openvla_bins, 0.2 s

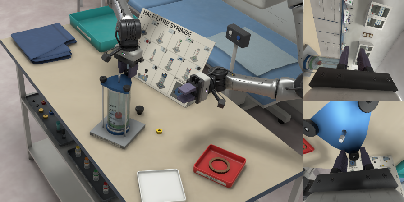R -88 -111 1723, -6 80 60, -78 -41 47, 36. L 110 -22 1610, -77 34 -54, 6 -80 -59, 26. Base. Camera 1191, 6 -80 -59

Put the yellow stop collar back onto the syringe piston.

129 119 121 128 128 128 120 128 128 128 128 128 128 70 128 128 128
